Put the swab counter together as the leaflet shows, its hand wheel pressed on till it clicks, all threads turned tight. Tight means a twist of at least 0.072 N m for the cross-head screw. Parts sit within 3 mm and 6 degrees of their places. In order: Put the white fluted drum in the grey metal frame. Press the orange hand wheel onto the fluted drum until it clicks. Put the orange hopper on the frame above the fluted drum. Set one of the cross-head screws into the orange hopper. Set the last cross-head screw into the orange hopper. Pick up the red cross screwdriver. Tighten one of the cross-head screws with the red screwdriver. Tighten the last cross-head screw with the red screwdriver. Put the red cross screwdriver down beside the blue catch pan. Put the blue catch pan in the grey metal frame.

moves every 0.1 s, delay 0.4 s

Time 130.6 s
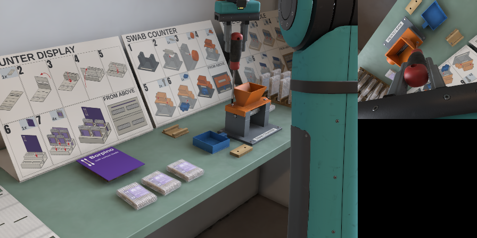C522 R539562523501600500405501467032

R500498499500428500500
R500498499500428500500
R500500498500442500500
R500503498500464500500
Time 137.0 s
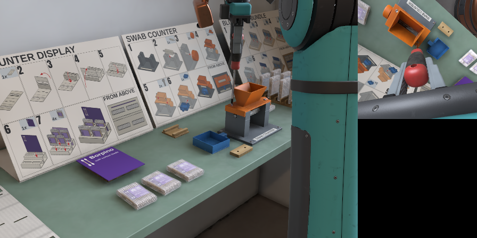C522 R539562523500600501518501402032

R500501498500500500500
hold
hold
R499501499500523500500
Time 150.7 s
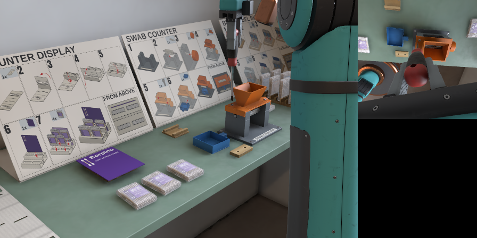C522 R538557519503600498546500589031

R465545441487513483500
R469545449488512485500
R479542465491508490500
R489537480
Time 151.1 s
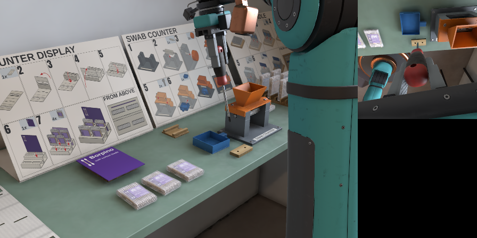C522 R527569501521596483559502581032

R496525491
R499513496499501499500
hold
hold
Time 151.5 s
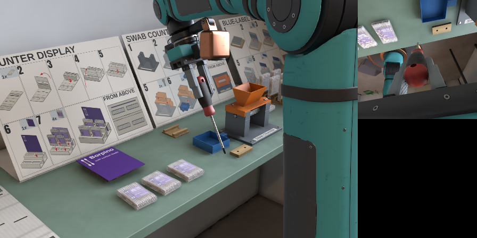C522 R517583485534588467569500572032

hold
R500499499500499500500
hold
R500498499
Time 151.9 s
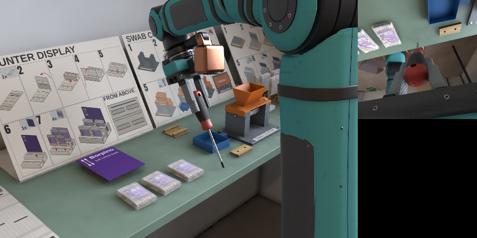C522 R516590483535587465570500571032

hold
R497503502500500500508
R491511508
R485519514
R481524518
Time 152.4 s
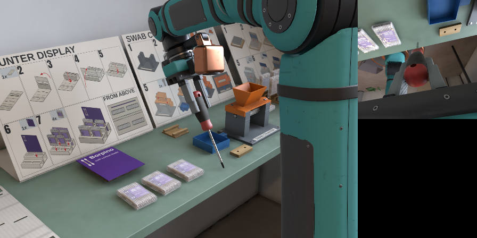C522 R516590483536587465570500572032

R480527518501500500500
R481528517
R482530516
R484531515
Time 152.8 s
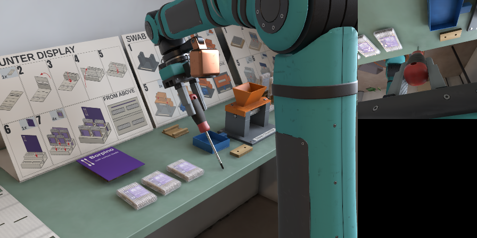C522 R513593486536586464570500572032

R486533513
R488534511
R491533508
R493529505
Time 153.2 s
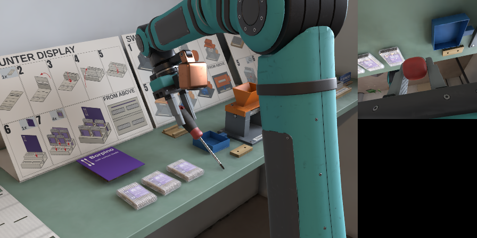C522 R506603492537586465570500572032

R495525503
R496521502
R497516502
R498510501
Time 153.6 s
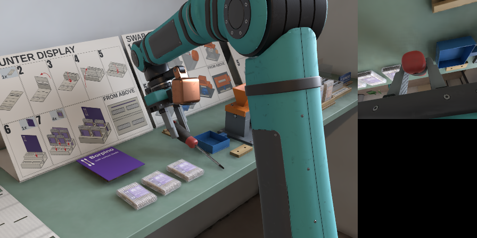C522 R503614495536586465570500572032

hold
R500500499
hold
hold
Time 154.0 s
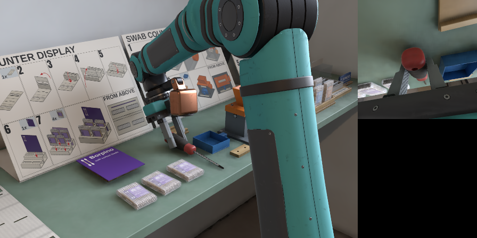C522 R501621496536586465570500572032

R500499499500500500522
hold
hold
hold
hold
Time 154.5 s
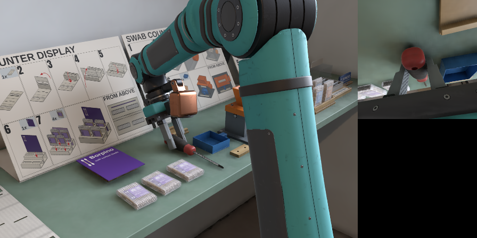C522 R501622497536587465570500572032

hold
R499492500
R497483502
R495469504500499501500
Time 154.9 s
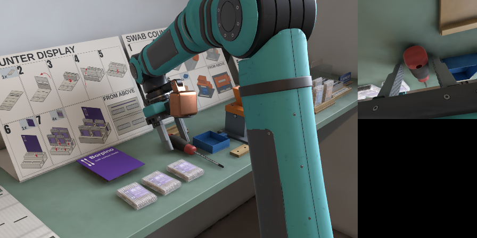C522 R501622497536586465570500572054

R493460504500497503500
R497464497497486513500
R502474489494473525500
R509486480493462534500
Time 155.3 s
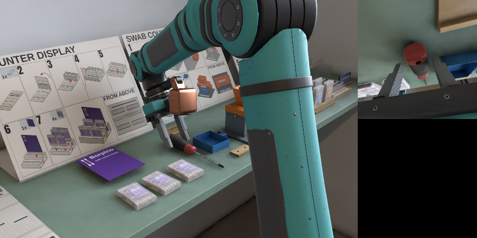C522 R501619497536586465570500572054

R512493475494456539482
R512497475497456538500
R512499476501457536500
R512500478505458533500
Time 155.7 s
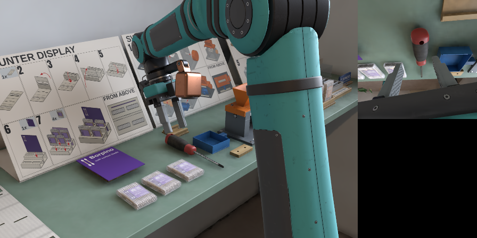C522 R500609496527590467555514583054

R514500480509459532500
R518499484514457531500
R522499488519455531500
R526498492523455528500
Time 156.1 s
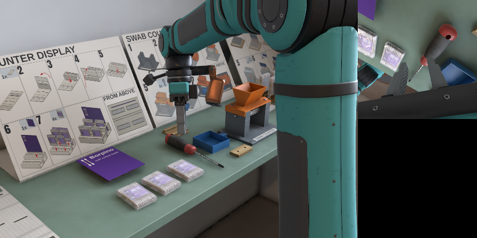C522 R504608489503596471500529596036

R527498495527456525500
R528498497530457521500
R529498498533458518500
R530498500536460515500
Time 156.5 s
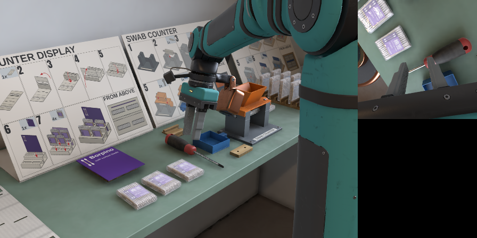C522 R510609484480596481447506585036

R530498504538462511500
R529498508540464507500
R528498514541466502500
R527498519543467498500
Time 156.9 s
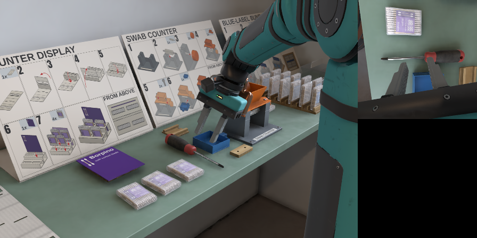C522 R519608483461592497418467546036

R527497524543469493500
R527497525544471488500
R526498527543474485500
R519505529539477484500
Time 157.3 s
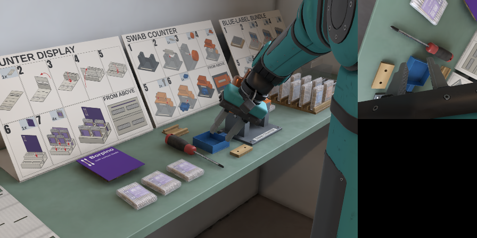C522 R528608487450585519413451492036

R511513531533482485500
R499519528522488490500
R492520522
R491515513
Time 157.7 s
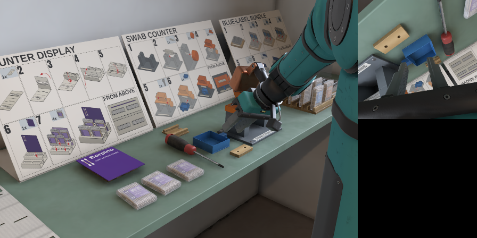C522 R537608495449576542420476445036

hold
hold
hold
R499500500
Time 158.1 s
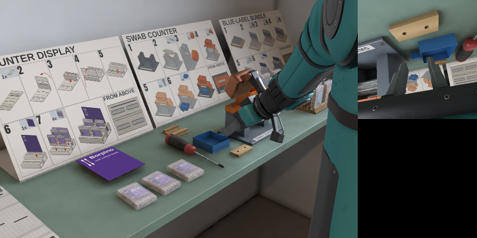C522 R537614504451570552427499432036

R496505504
R492510509
R489514512
R489513511
R492509507
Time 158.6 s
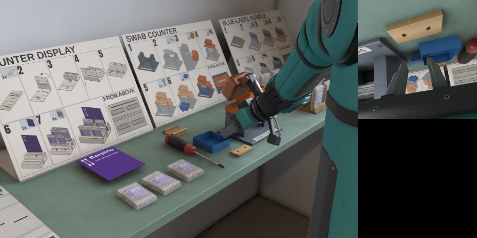C522 R536615505451569553427500432036

hold
hold
hold
hold
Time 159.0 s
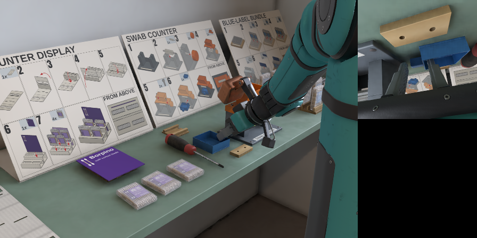C522 R533619509451570552427500432036

R500499499500500500464
hold
hold
hold
hold
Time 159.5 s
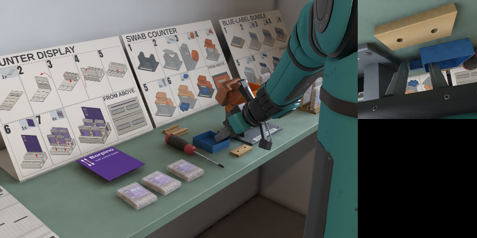C522 R532621510451569553427500432036

hold
R500491499
R500483499
R501470497500501499500
R502463494498503499500
R508465485491509498500
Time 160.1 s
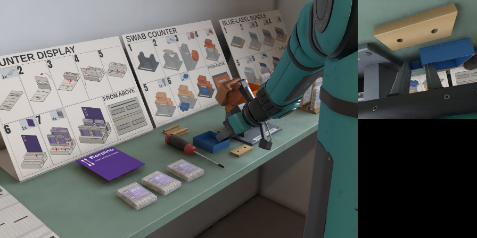C522 R532621510451570552427500432025

R514471475484516497500
R519478467479522495500
R525481464478528493500
R532485464478532491500
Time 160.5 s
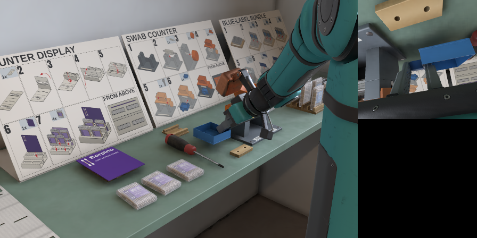C522 R532612509452571552426499433025

R538487465480535490500
R543491471484537489500
R547494478490539488500
R552500489498541487500
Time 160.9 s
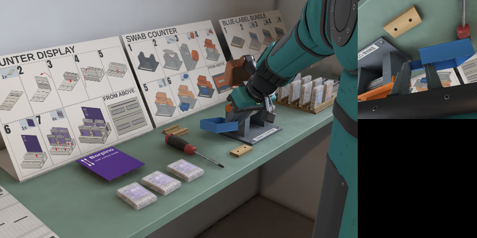C522 R537606501465582546414491450025

R555505498505543486500
R553509508511541487500
R546513516517537489500
R540515521520533490500
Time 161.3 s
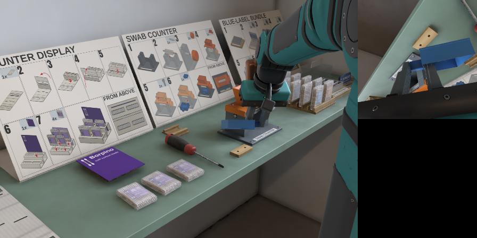C522 R550603491492592538401495489025

R533518524522529491500
R525522528522527492500
R516525531520523493500
R502524529514515495500
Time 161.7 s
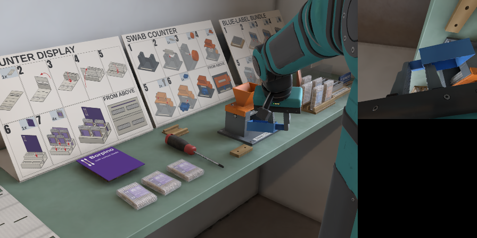C522 R567605492522588542407507535025

R492521523508508497500
R490513514
hold
hold
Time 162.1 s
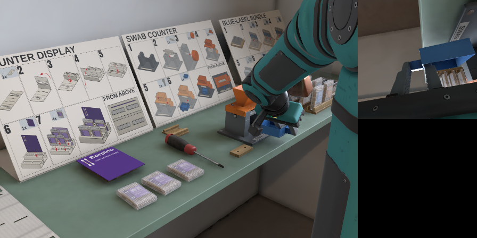C522 R577612501545574550423503564025

hold
hold
hold
R498500501
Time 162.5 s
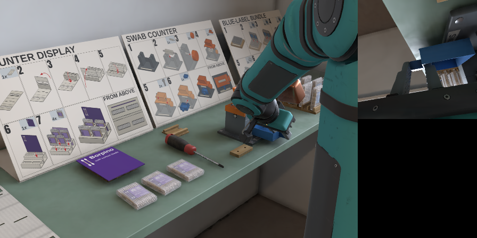C522 R575617508550569552428500569025

R496500503
R494501505
R493501506
R493501506
R493500505
R495500503
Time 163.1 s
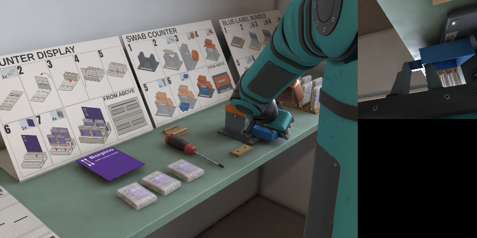C522 R574618508550569552428500569025

hold
R499499500
hold
hold
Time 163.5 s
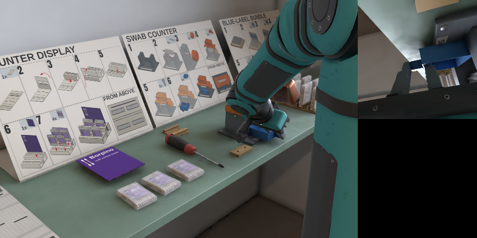C522 R572619511550569552428500569025

R500499499500500500510
R500499499500500500507
hold
hold
hold
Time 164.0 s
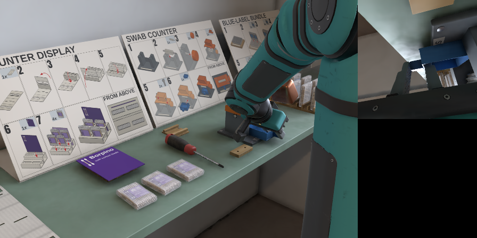C522 R571619511550569552428500569025

hold
R499498500499498508500
R498498500498496516500
R497497501497494523500
R496496502497493525500
R495495504497493526500
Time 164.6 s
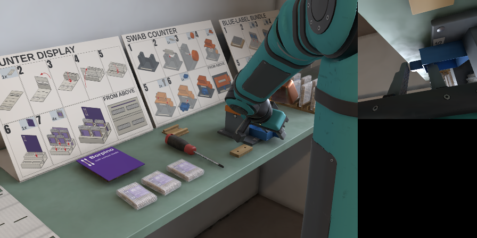C522 R571619511550569552428500569032

R494495505497493526500
R493495506497493526500
R492496507496493526500
R491495508497493527500
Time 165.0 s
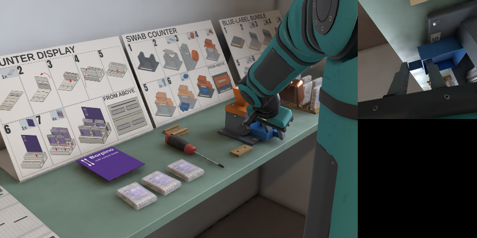C522 R570619511532580551426488566032

R491495508497493527500
R490495509497493527500
R490495509497493526500
R490495510497494523500
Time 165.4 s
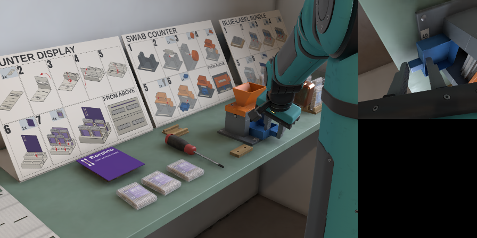C522 R569618513504587549427469561032

R490495509498495519500
R490496509499496513500
R491497507
R494498505
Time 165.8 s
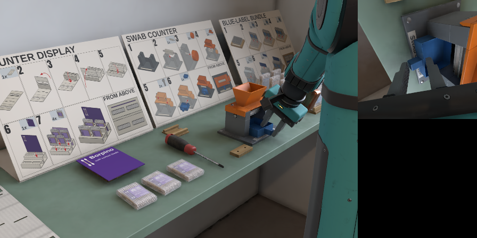C522 R566617516475586544434451558032

R496499502500500501500
hold
hold
hold
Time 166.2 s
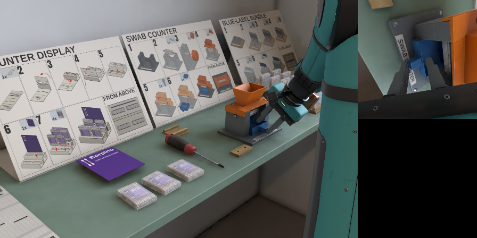C522 R563616520458581541441442556032

R505488494
R510477488
R516467483
R517462481
R517459482
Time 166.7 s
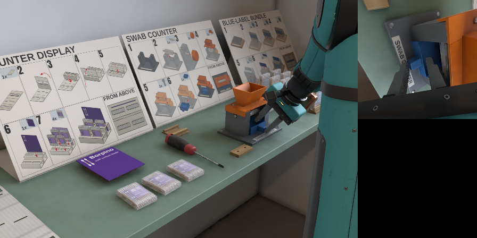C522 R562616520458581540441441556032

R517455482500500500538
R519448481
R520443479
R519446480
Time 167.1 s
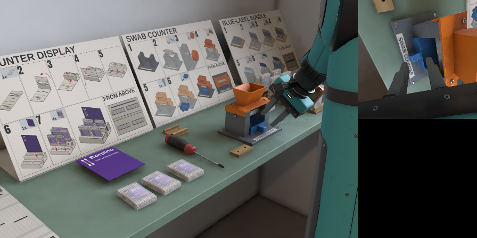C522 R566608516458581541441441556032

R515455483
R510472489
R505485494
hold
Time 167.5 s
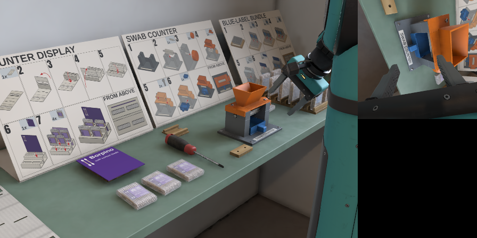C522 R572593511458581541442441556070

hold
hold
hold
hold
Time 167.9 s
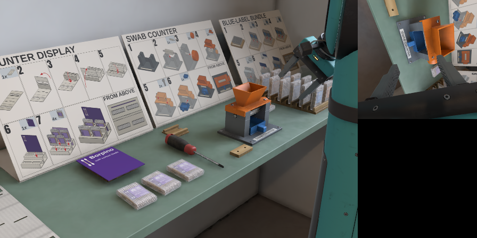C522 R576581507458581541441441556070

hold
hold
hold
hold
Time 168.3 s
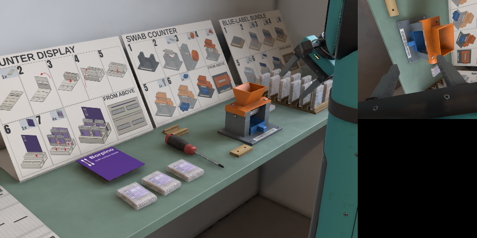C522 R576581506458581541441441556070

hold
hold
hold
hold
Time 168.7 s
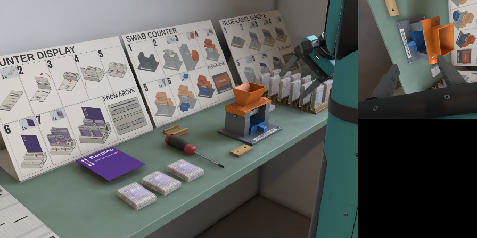C522 R576581506458581541441441556070

done
